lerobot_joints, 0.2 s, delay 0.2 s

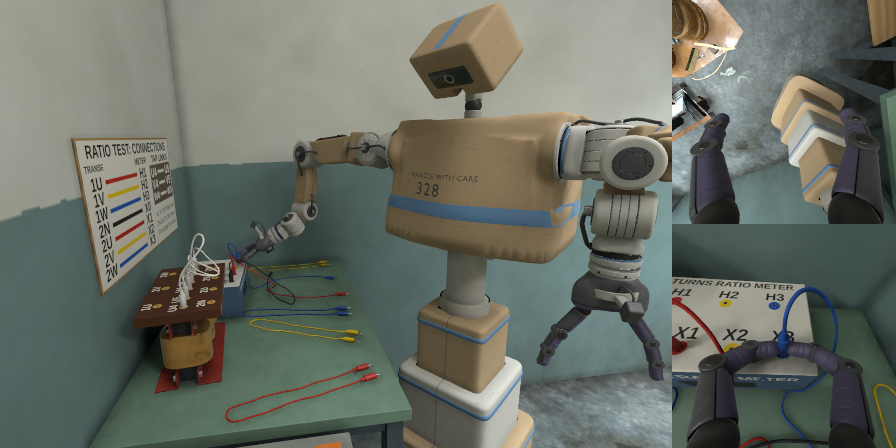R joints 13 93 -98 94 50 -33 -161, 256 -722 115, 68 -53 -50, -61 -79 2, 7, tips 0 -13 130, 0 11 131. L joints 101 61 -102 141 -84 0 -71, 251 331 182, 0 0 -100, 47 -88 0, 126, tips 0 75 146, 0 -74 147. Torso joints 533. Base. Camera 880 400 531, -69 -69 -23, -70 71 -3
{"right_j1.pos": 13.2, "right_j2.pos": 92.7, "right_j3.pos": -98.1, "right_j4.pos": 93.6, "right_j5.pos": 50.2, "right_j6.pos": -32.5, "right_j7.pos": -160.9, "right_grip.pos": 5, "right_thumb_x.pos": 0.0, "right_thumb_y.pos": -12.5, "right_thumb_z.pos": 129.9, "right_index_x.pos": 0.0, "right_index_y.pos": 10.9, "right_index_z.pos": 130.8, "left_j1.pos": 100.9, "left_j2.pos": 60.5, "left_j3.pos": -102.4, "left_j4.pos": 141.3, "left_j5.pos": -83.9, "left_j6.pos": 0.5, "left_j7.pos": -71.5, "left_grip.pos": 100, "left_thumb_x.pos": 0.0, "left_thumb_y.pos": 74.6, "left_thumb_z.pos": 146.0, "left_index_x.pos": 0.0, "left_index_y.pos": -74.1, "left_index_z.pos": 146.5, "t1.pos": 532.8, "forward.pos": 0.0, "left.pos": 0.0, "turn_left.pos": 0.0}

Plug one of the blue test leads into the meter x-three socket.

{"right_j1.pos": 12.9, "right_j2.pos": 91.2, "right_j3.pos": -98.2, "right_j4.pos": 92.0, "right_j5.pos": 50.5, "right_j6.pos": -32.6, "right_j7.pos": -160.7, "right_grip.pos": 0, "right_thumb_x.pos": 0.0, "right_thumb_y.pos": 3.9, "right_thumb_z.pos": 118.4, "right_index_x.pos": 0.0, "right_index_y.pos": -15.1, "right_index_z.pos": 110.8, "left_j1.pos": 101.0, "left_j2.pos": 60.3, "left_j3.pos": -102.4, "left_j4.pos": 141.2, "left_j5.pos": -83.9, "left_j6.pos": 0.6, "left_j7.pos": -71.5, "left_grip.pos": 100, "left_thumb_x.pos": 0.0, "left_thumb_y.pos": 74.6, "left_thumb_z.pos": 146.0, "left_index_x.pos": 0.0, "left_index_y.pos": -74.1, "left_index_z.pos": 146.5, "t1.pos": 532.4, "forward.pos": 0.1, "left.pos": -0.1, "turn_left.pos": 0.0}
